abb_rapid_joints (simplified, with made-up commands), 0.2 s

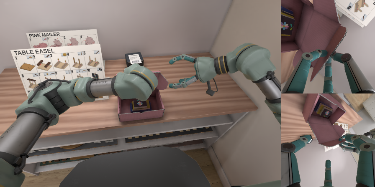R joints 35 55 -17 118 114 -82 -25, 493 -216 1040, 42 71 -57, -18 68 71, 102, tips 0 -59 147, 51 29 147, -51 29 147. L joints 72 6 -79 114 72 -142 20, 551 -48 1028, 84 0 -54, 28 86 42, 0, tips 0 7 147, 9 -5 144, -6 -3 146. Torso joints 374. Base. Head -8 49. Camera 100 -13 1406, 65 -9 -75, -14 -99 0
T_ROB_R: MoveAbsJ [35.1,55.1,-17.4,118.2,113.8,-82.0,-24.5], v10, fine, tool0;
T_ROB_R: g_MoveTo 101.7;
T_ROB_R: Set_thumb [0.0,-58.7,146.9];
T_ROB_R: Set_index [51.0,29.4,146.8];
T_ROB_R: Set_middle [-51.1,29.4,146.8];
T_ROB_L: MoveAbsJ [72.0,5.7,-79.0,113.8,72.3,-142.3,19.9], v10, fine, tool0;
T_ROB_L: g_MoveTo 0.0;
T_ROB_L: Set_thumb [0.0,6.5,147.2];
T_ROB_L: Set_index [8.7,-5.5,144.4];
T_ROB_L: Set_middle [-6.5,-3.0,145.8];
Set_torso [373.9];
Set_base [0.0,0.0,0.0];
Set_head [-8.0,48.6];

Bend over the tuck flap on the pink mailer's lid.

T_ROB_R: MoveAbsJ [35.2,55.1,-17.5,118.1,113.9,-82.0,-24.5], v10, fine, tool0;
T_ROB_R: g_MoveTo 102.2;
T_ROB_R: Set_thumb [0.0,-58.9,146.9];
T_ROB_R: Set_index [51.4,29.6,146.8];
T_ROB_R: Set_middle [-51.5,29.3,146.6];
T_ROB_L: MoveAbsJ [68.6,6.4,-89.0,115.3,53.4,-139.4,22.3], v200, fine, tool0;
T_ROB_L: Set_thumb [0.0,-4.4,141.9];
T_ROB_L: Set_index [-0.1,0.1,139.9];
T_ROB_L: Set_middle [3.7,2.3,139.6];
Set_base [0.1,0.0,0.0];
